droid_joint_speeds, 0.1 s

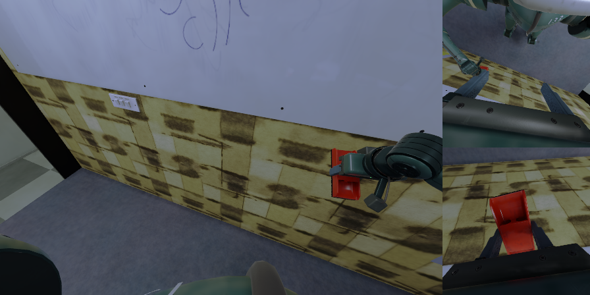R joints 57 59 -57 119 50 -81 53, 511 -259 195, 57 -1 -82, -1 100 -1, 57. L joints 156 0 -99 58 -26 115 -112, 288 -30 613, 0 0 -100, 0 100 0, 110. Torso joints 379. Base. Head 12 39. Camera 114 19 558, 76 16 -63, 21 -98 0

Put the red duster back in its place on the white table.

[0.01, -0.02, -0.01, 0.00, -0.01, -0.02, 0.01, 0.57, 0.00, 0.03, 0.00, 0.04, 0.00, -0.01, 0.00, 0.00, 0.000, -0.015, -0.043, -0.28, 0.00, 0.00]
